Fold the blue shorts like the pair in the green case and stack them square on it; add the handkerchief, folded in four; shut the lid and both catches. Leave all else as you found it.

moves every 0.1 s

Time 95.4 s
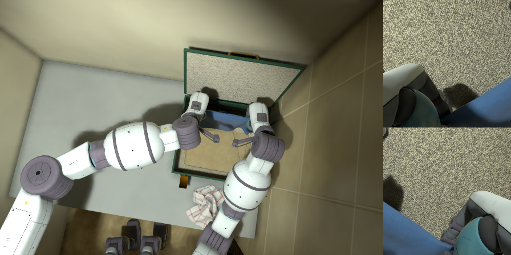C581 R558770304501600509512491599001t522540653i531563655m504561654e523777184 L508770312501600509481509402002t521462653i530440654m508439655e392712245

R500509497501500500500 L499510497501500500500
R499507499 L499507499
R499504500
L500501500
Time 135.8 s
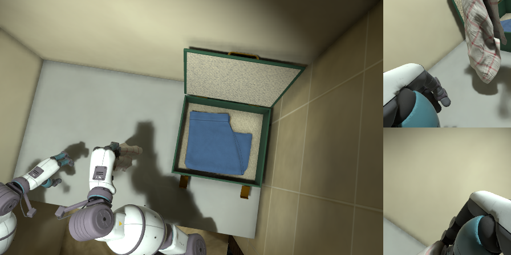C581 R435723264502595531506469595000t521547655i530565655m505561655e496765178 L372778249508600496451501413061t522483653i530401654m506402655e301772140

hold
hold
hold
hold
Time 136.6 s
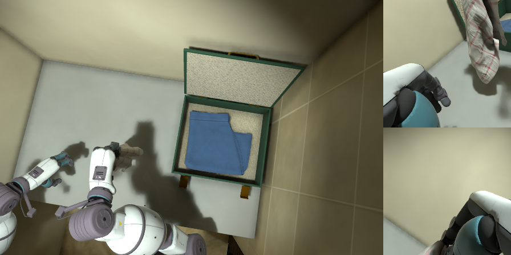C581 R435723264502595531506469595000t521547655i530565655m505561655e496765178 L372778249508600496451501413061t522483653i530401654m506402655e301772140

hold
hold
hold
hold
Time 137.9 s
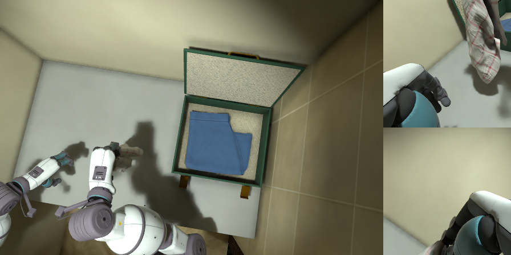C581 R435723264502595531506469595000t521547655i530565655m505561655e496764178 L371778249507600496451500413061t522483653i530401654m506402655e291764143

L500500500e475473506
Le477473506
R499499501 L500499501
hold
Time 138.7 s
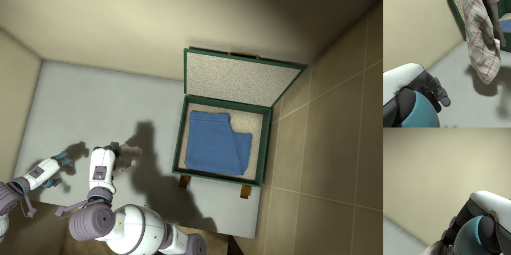C581 R435723264502595531506469595000t521547655i530565655m505561655e496765178 L372778249508600496451501413061t522483653i530401654m506402655e287760143

hold
hold
hold
hold
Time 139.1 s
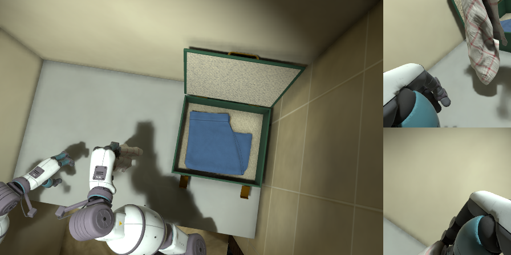C581 R435723264502595531506469595000t521547655i530565655m505561655e496765178 L372778249508600496451501413061t522483653i530401654m506402655e287760143

hold
hold
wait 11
L500501501500498500500
L500502502500496500500e499499500
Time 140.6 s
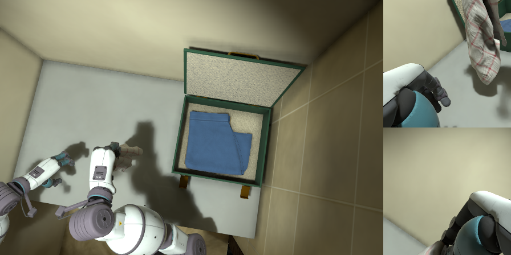C581 R435723264502595531506469595000t521547655i530565655m505561655e496765178 L372778249508600497452501412061t522483653i530401654m506402655e288761143

L500504502499495500500e499499500
L499505503499493499500e499499499
L499506504500491498500e499500498
L499507505500489498500e499501498
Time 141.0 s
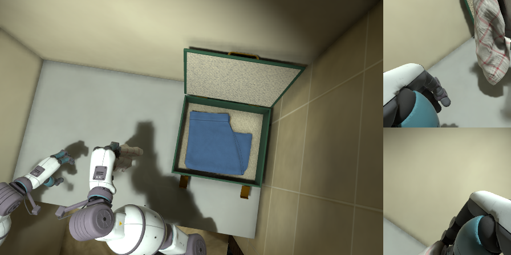C581 R435723264502595531506469595000t521547655i530565655m505561655e496765178 L372780250510599497462501408061t522483653i530401654m506402655e287760143

L499508505500488498500e499501498
L498508505501486498500e499501498
L498509506501485497500e498500497
L498510507502484496500e498500496
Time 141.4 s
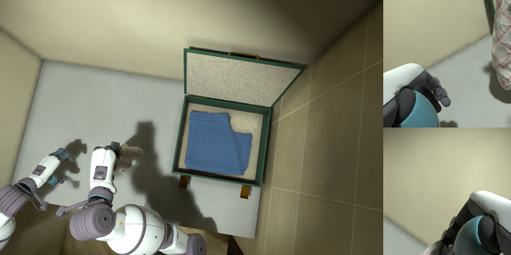C581 R435723264502595531506469595000t521547655i530565655m505561655e496765178 L372784253514599499481502402061t522483653i530401654m506402655e287761142

L497508508503483496500e499500496
L496509507504482495500e498501496
L497509507504481494500e498501496
L496509507505481493500e498501495
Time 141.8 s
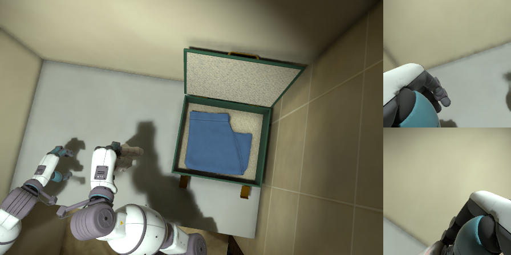C581 R435724264502595531507469595000t521547655i530565655m505561655e496765178 L372787256520598508507507400061t522483653i530401654m506402655e286761141

L497504509507482492500e499500496
L497506508508482491500e498501495
L497504507509482490500e498501495
L498502505509483489500e498501495
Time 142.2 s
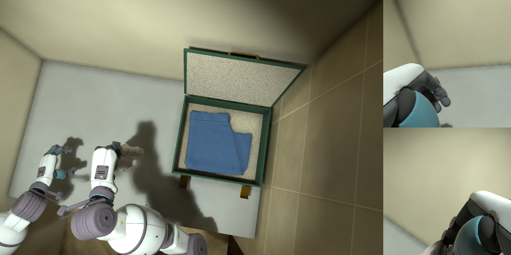C581 R436724264501595531507469595000t521547655i530565655m505561655e496765178 L373789261528592525534515407061t522483653i530401654m506402655e286761139

L498500505510484488500e498501495
L499500504511485487500e498501495
L499499502511487487500e498501495
L500496501511489486500e498500495
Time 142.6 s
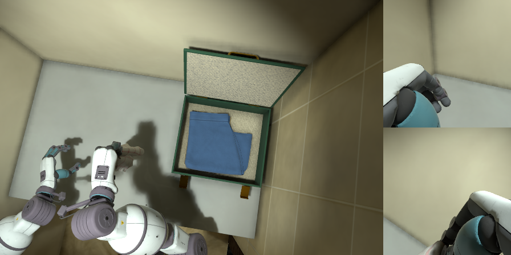C581 R436723264501595531507469595000t521547655i530565655m505561655e496765178 L374787264537581545556520420061t522483653i530401654m506402655e285762137

L501496499511490485500e498500494
L501495498512491485500e498500495
L501494496511492485500e497500495
L502494495510494485500e497500495
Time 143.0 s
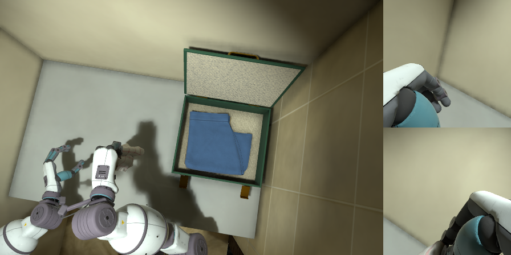C581 R436724264501595531507469595000t521547655i530565655m505561655e496765178 L378785265545564563570518431061t522483653i530401654m506402655e285762136

L502492494510495485500e498500495
L502494492510496486500e498500495
L502495491509498486500e497500495
L503495491508499487500e497500496
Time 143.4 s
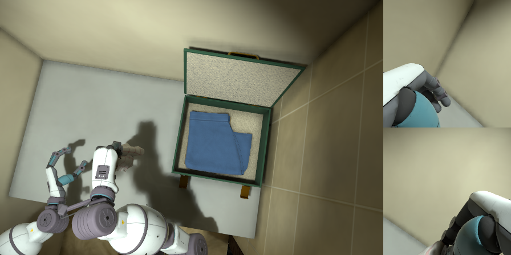C581 R436724264501595531507469595000t521547655i530565655m505561655e496765178 L382780263553544573577512437061t522483653i530401654m506402655e284762134

L502495491507499488500e498500497
L501494491506500488500e498500497
L500496491505500489500e498500496
L499498492505500491500e498500496
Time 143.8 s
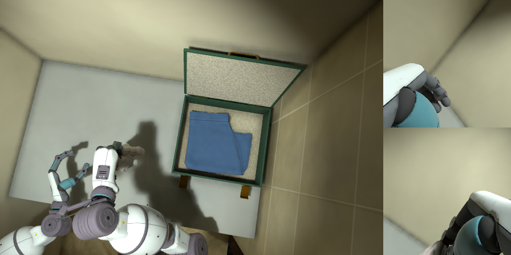C581 R436724264501595531507469595000t521547655i530565655m505561655e496765178 L385778260558530576578506438061t522483653i530401654m506402655e284762133

R493497498 L498496493504501492500e498499498
L498498494503501493500e498499498
L496499495502500495500e498499498
L495498496502500497500e499499499
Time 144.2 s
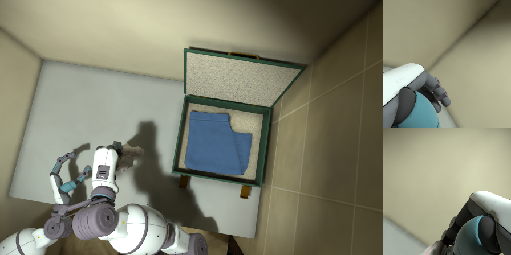C581 R436723264501595531507469595000t521547655i530565655m505561655e496765178 L387776258561519577578501438061t522483653i530401654m506402655e284762132

hold
hold
hold
hold
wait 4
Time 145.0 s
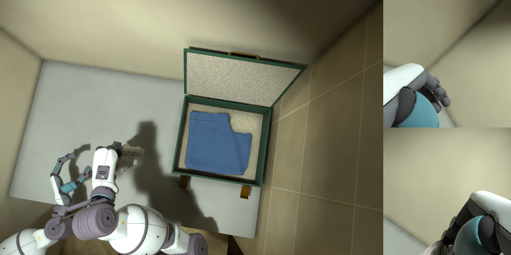C581 R436723264501595531507469595000t521547655i530565655m505561655e496765178 L388776257562518577578500437061t522483653i530401654m506402655e284762132

Le504508490
Le512519479
Le518525474
Le520525474
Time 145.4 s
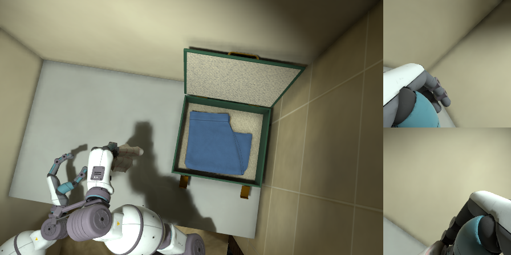C581 R433723263502595531506469595000t521547655i530565655m505561655e496765178 L384776257561518577578500438061t522483653i530401654m506402655e287769125

Le523525474
L502501500e525525474
L499501500501500499500e527524474
L498501499e529523474
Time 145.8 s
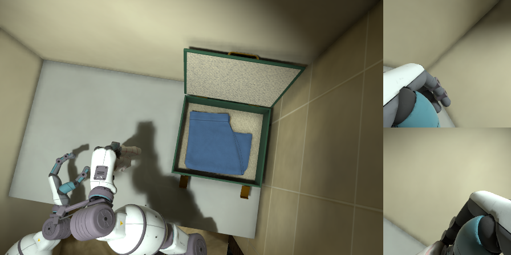C581 R435723264502595531506469595000t521547655i530565655m505561655e496765178 L386776257562518576578500437061t522483653i530401654m506402655e298779115

Le531522475
Le533521476
Le535520478
Le536519479
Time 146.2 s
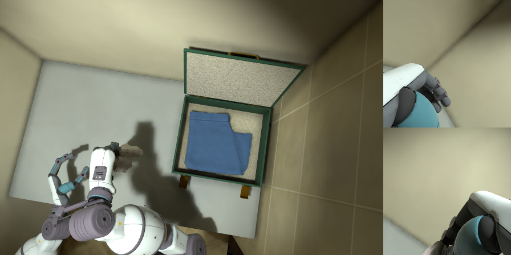C581 R435723264502595531506469595000t521547655i530565655m505561655e496765178 L386776257562517576578500437061t522483653i530401654m506402655e311787105

Le533516482
L499501499
hold
hold
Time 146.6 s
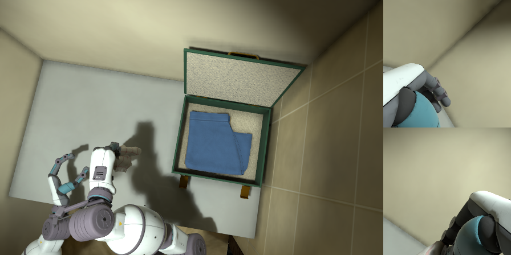C581 R435723264502595531506469595000t521547655i530565655m505561655e496765178 L386775257562517577578500437061t522483653i530401654m506402655e319791101

hold
hold
hold
hold
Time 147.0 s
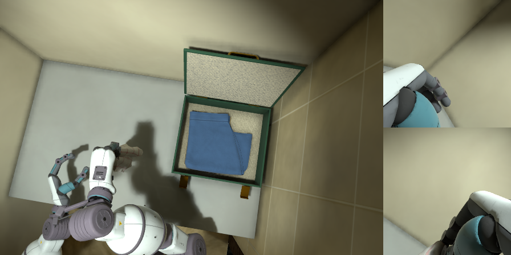C581 R435723264502595531506469595000t521547655i530565655m505561655e496765178 L386776257562517577578500437061t522483653i530401654m506402655e319791101

hold
hold
hold
hold
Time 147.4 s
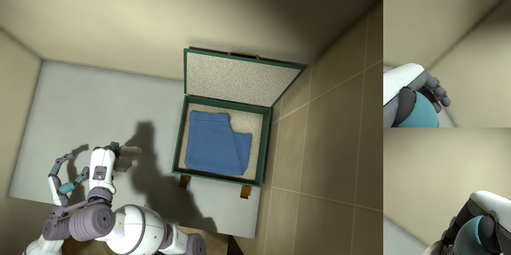C581 R435723264502595531506469595000t521547655i530565655m505561655e496765178 L386776257562517577578500437061t522483653i530401654m506402655e319791101

hold
hold
hold
hold
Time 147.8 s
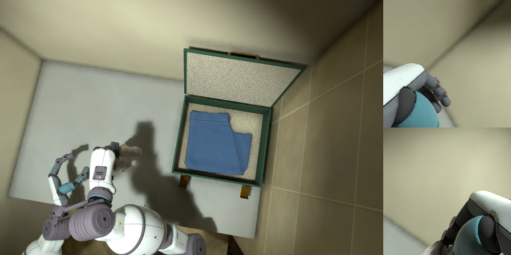C581 R435723264502595531506469595000t521547655i530565655m505561655e496765178 L386776257562517577578500437061t522483653i530401654m506402655e319791101

hold
hold
hold
hold
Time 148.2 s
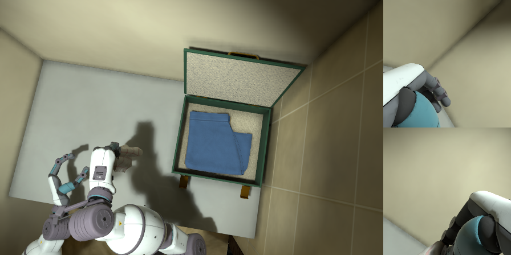C581 R435723264502595531506469595000t521547655i530565655m505561655e496765178 L386776257562517577578500437061t522483653i530401654m506402655e319791101

hold
hold
hold
hold
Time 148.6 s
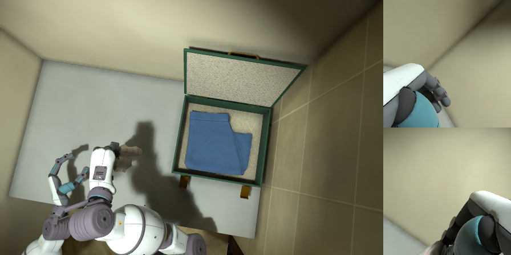C581 R435723264502595531506469595000t521547655i530565655m505561655e496765178 L386776257562517577578500437061t522483653i530401654m506402655e319791101

hold
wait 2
B499496500
B498488500
B497480500
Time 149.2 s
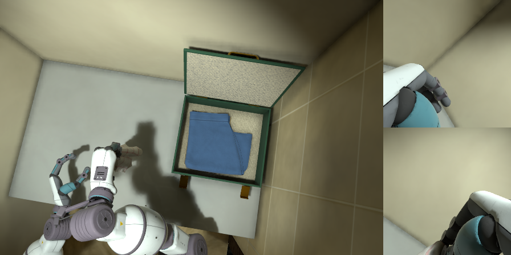C581 R436723263502595531506469595000t521547655i530565655m505561655e498765178 L388776257562517577578500437061t522483653i530401654m506402655e321791100

B495473500
B494469500
B494468500
B495470500
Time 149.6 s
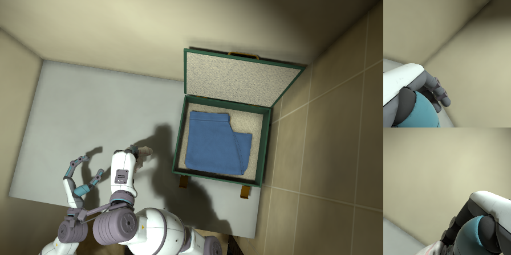C581 R451723261502595531506469595000t521547655i530565655m505561655e511765176 L402776254562517577578500437061t522483653i530401654m506402655e334791099

B495474500
B496479500
B498487500
hold
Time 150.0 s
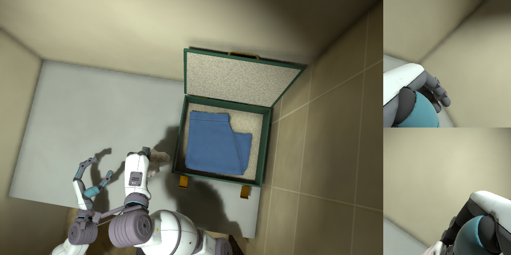C581 R459723260501595531506469595000t521547655i530565655m505561655e520765175 L410775253562517577578500437061t522483653i530401654m506402655e343791097

hold
hold
hold
hold
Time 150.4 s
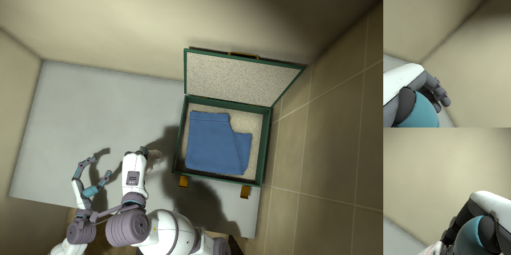C581 R457723260502595531506469595000t521547655i530565655m505561655e519765175 L408776253562517577578500437061t522483653i530401654m506402655e343791097

hold
hold
hold
hold
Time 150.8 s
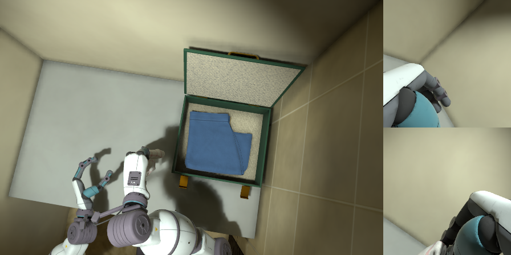C581 R458723260502595531506469595000t521547655i530565655m505561655e520765175 L409776253562517577578500437061t522483653i530401654m506402655e343791097

hold
hold
hold
R499500502501502501500
